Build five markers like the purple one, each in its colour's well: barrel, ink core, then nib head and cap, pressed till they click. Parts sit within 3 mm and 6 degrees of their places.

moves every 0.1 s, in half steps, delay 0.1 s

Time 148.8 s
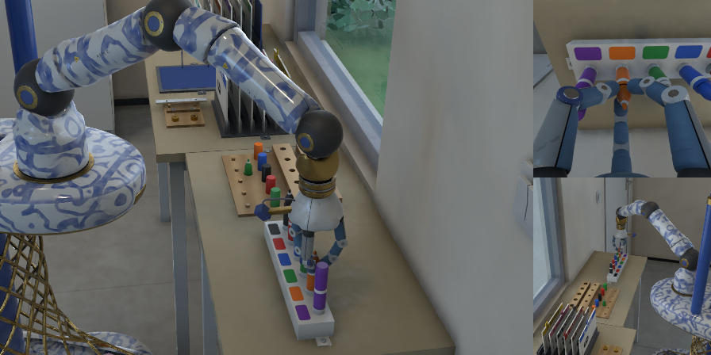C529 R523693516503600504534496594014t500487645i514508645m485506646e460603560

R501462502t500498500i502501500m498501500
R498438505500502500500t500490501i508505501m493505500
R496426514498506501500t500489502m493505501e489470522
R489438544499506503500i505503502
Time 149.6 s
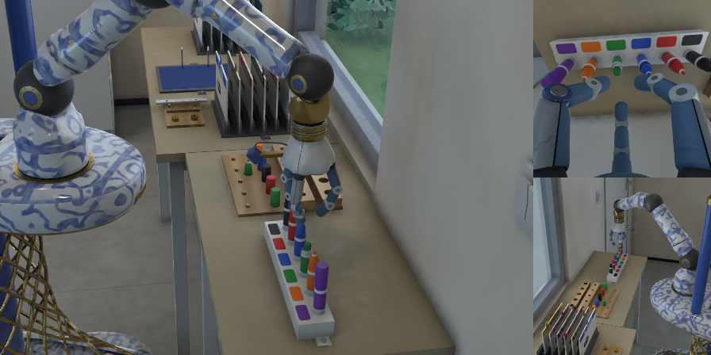C529 R519677534503600502540497592034t500475646i522512647m478512646e453588573

R473518603499504503500
R470518602499506503500
R472518601501506502500e477478551
R474518600501506502500
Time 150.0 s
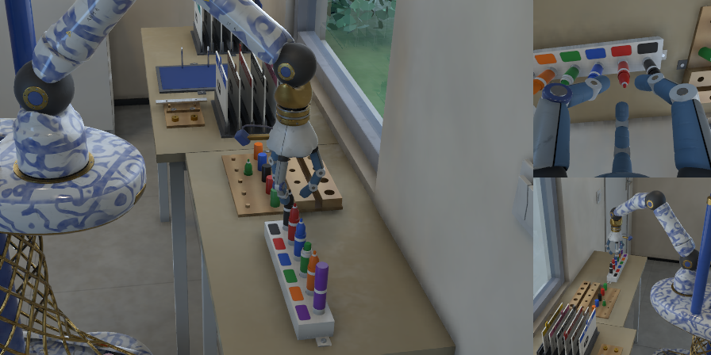C529 R513681557502600502543498590035t500475646i522513647m478512646e447581584

R475516602498506501500
R474516600498506501500
R472518601501504502500
R474518600501504502500
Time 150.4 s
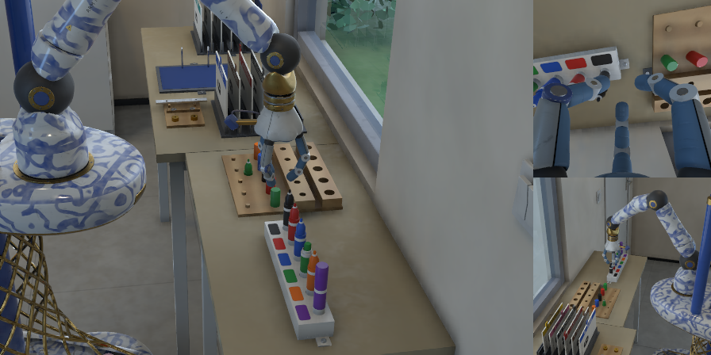C529 R508685579502600501548499588035t500475646i522513647m478513646e442577594

R474518600501506502500
R474518600501506502500
R474518600499506503500
R474516600498504501500e488504549
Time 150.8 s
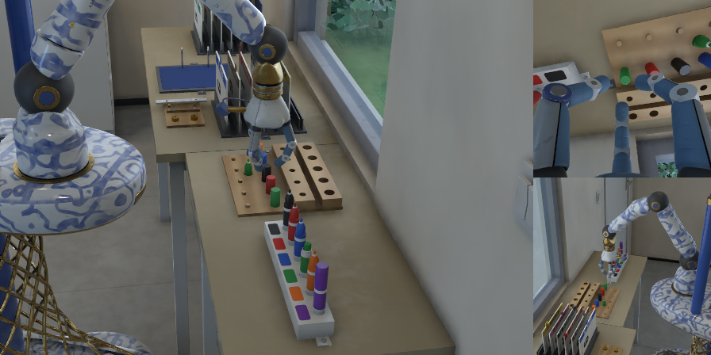C529 R502689602501600501551499586035t500475646i522513647m478513646e438575603

R472518601500504500500
R474518600500506500500
R476520596501506502500
R479528579501504502500
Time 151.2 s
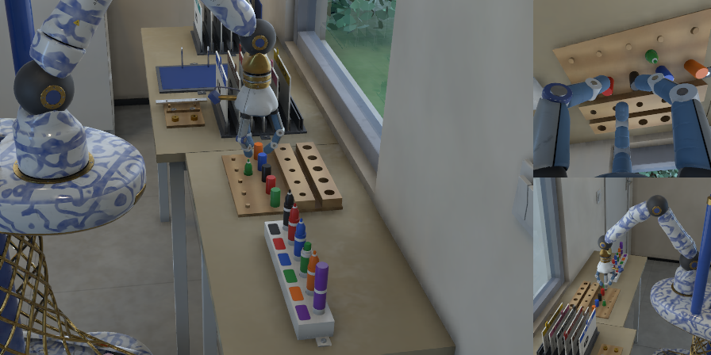C529 R497693625500600499555500584035t500475646i522513647m478513646e436577613

R485536558500504500500
R491536530500504500500
R498528508501504502500
R500516500
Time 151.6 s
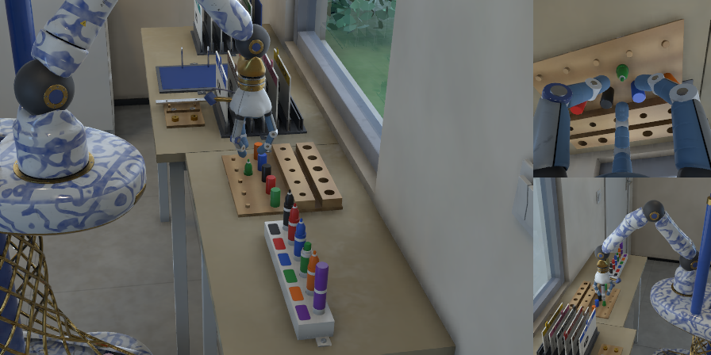C529 R494701635499600499558501582035t500475646i522513647m478513646e438581621

hold
hold
hold
hold
R497522499t500502501i497498500m502499501
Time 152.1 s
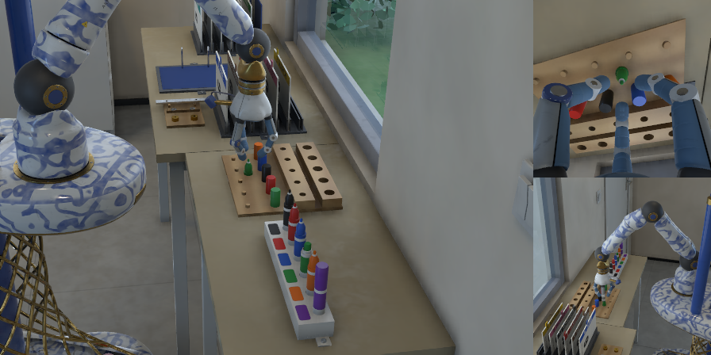C529 R494702635499600500558501582035t500475646i522513647m478513646e439582621

R496544497501500497500t500508501i492496500m507496501
R499548498t500512500i489494500m510494500
R499538498t500508499i494496499m507496499
R500520500t500506497i493495496m508496496
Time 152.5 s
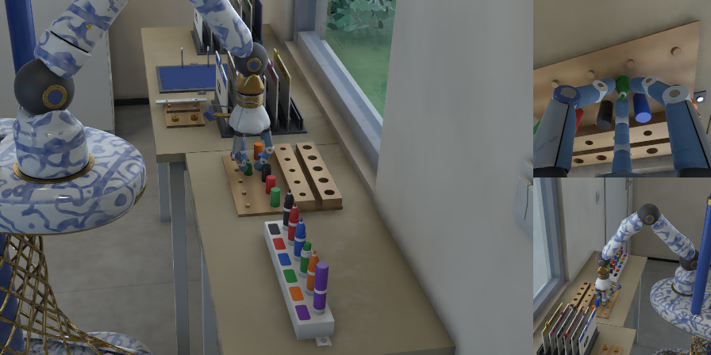C529 R494710635500600500558500581018t500484647i515509647m485509647e442585622

R500506500t500502500i499499500m501500500
Rt500504499i494497498m506497498
Rt500510495i486493493m513493493
Rt500516491i479489487m520488487
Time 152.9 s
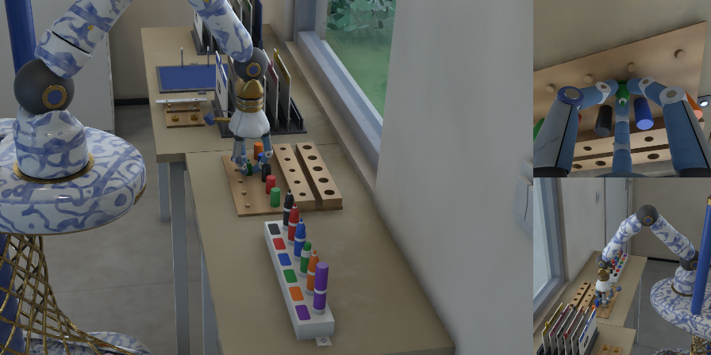C529 R494712635500600500558500582013t500486646i513507646m487507646e444586623

Rt500515492
R500498500
R500484500500498500500t500513493
R501468497m520490488
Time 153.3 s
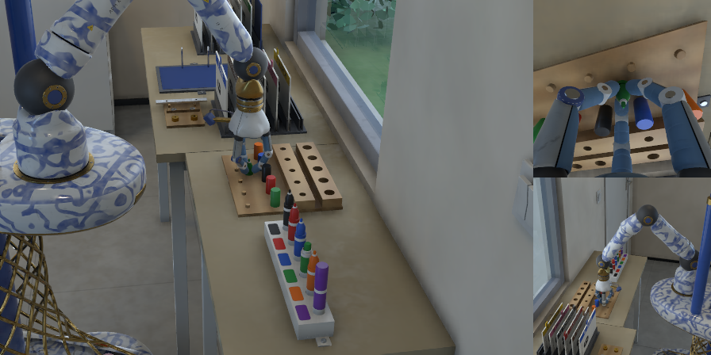C529 R494712635500600500558500582011t500488645i512507646m487506646e444586623

R504450482500496500500
R509438466500494500500e474470473
R516436444501494502500e480470466
R522442425501494502500
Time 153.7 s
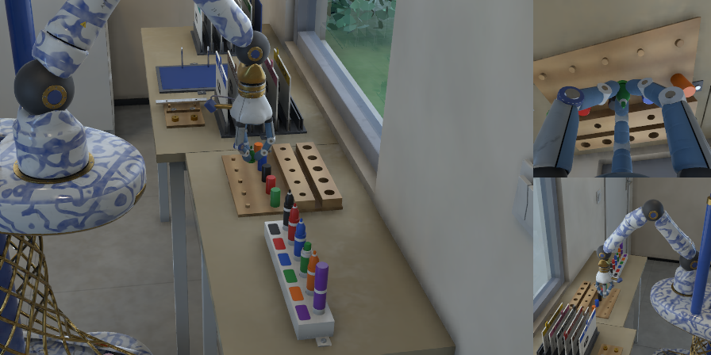C529 R495700630501600500555499584011t500488645i512507646m487507646e439581619

R524452413500494500500
R526458407498494501500
R526464405498494501500
R528470404500496500500
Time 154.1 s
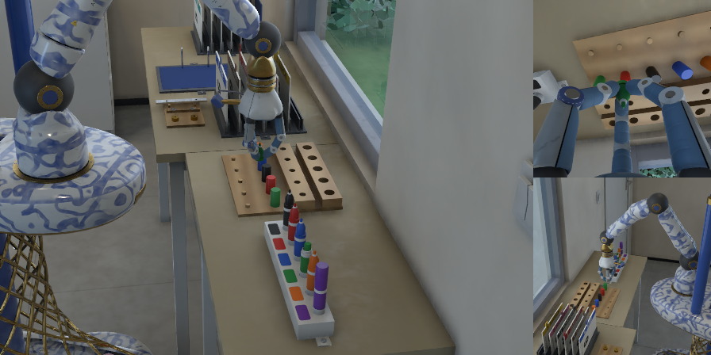C529 R500689610500600500551500586011t500488645i512507646m487507646e437576608

R526474405500496500500
R528476404500494500500
R527478402498494501500
R527478402498494501500
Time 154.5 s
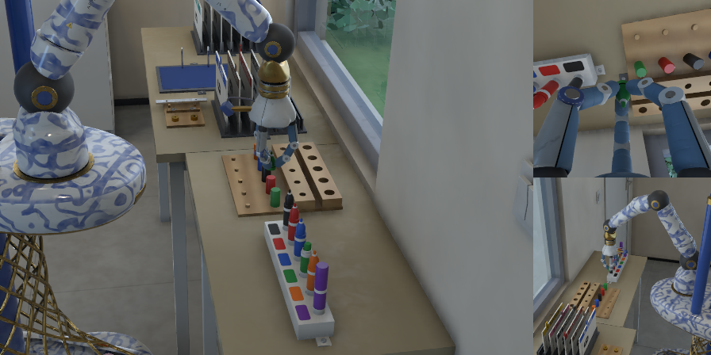C529 R507683585500600501547500588011t500488645i512507646m487507646e440576597

R527476402499494498500
R527476402499494498500e520514469
R527478402500494500500
R528480404500494500500
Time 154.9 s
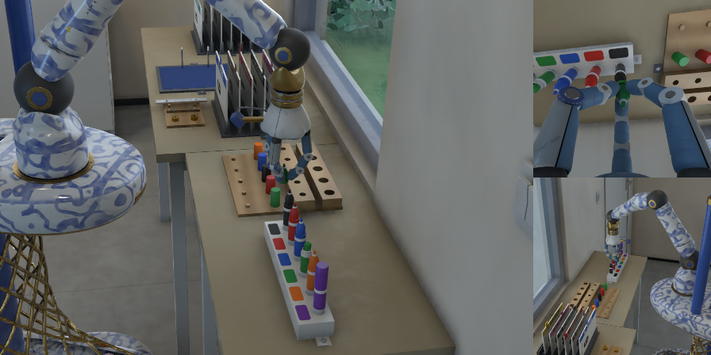C529 R512678566500600500543500590011t500488645i512507646m487507646e443577591

R526486400500496500500
R528492399499496498500
R529502401499494498500
R526516407499494498500
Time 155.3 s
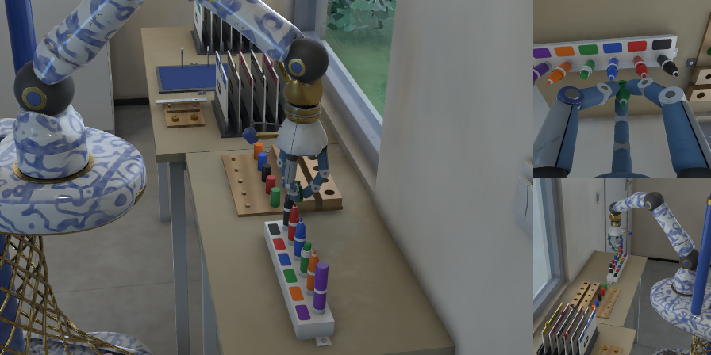C529 R518676541500600501538499592011t500488645i512507646m487507646e452586578

R519534429499496498500i480490488m520491488
R513546452499496498500
R506542477497496499500
R502532495498496501500
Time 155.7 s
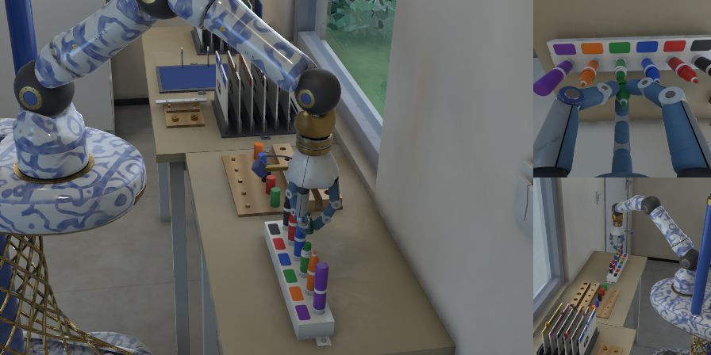C529 R521684529500600500535500594011t500488645i512507646m488507646e457593571

R500516500
R500504500
hold
hold
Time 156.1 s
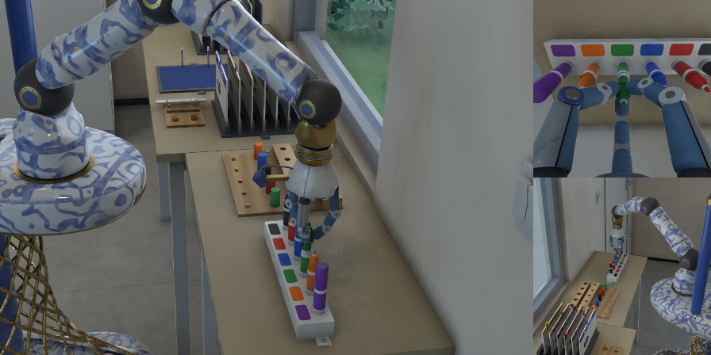C529 R521687529499600500534500594011t500488645i512507646m488507646e458594570

R498502501507500496500
R497504499511500494500
R497508499507500496500
R498514501
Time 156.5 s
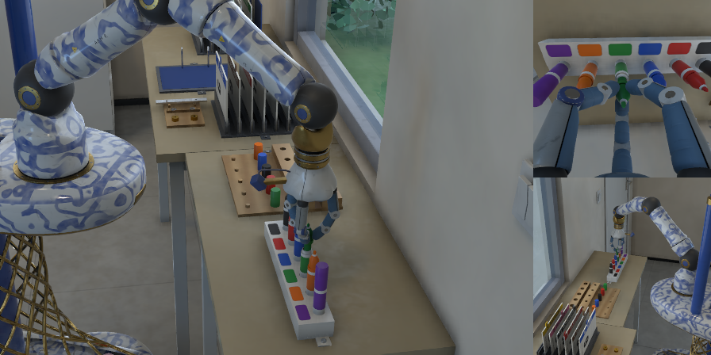C529 R521688529502600505534495594011t500488645i512507646m488507646e457594568

R501516502
R500514500501500497500
R497508499502500492500e495492503
R493502499503500485500
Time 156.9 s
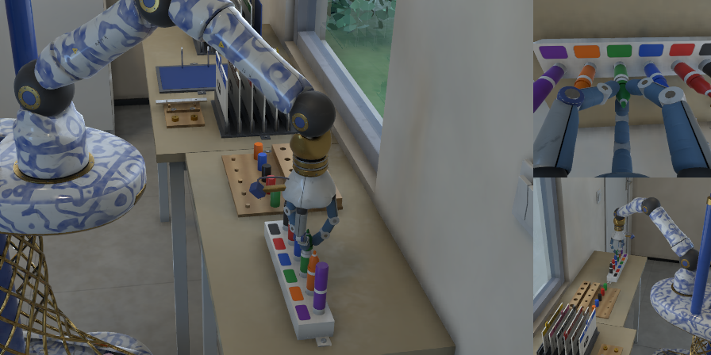C529 R521691530504600506534493594011t500488645i512507646m488507646e457595568

R491500500502500478500
R490500498505500475500i479491487m521491487
R487500498506500472500
R489500497505500475500
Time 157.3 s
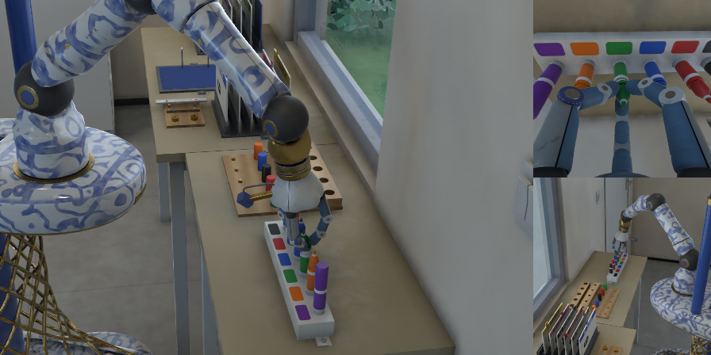C529 R519691529523597509532484594011t500488645i512507646m488507646e449587565

R493500499503500485500
hold
R500504500
R500506500
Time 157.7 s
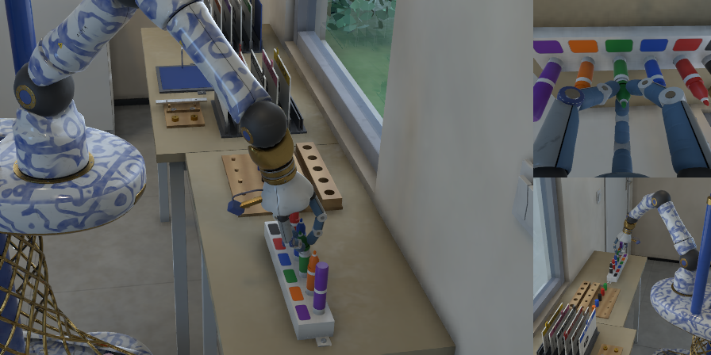C529 R519691529530595510530481593011t500488645i512507646m488507646e446585563

R500506500
hold
Rt500512494
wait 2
R500504500499500503500
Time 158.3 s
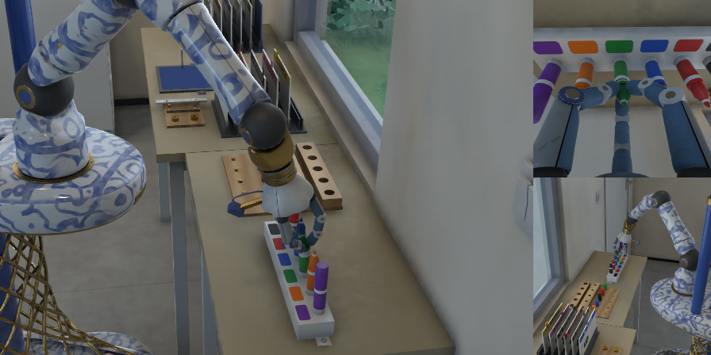C529 R519692529530595510530481593011t500488645i512507646m488507646e446586563

R507504501500500513500t500517491i474487481m527487481
R514506501499498528500t500518489i472486479m529487479
R516508501496498536500m529486479
R513510502495500534500
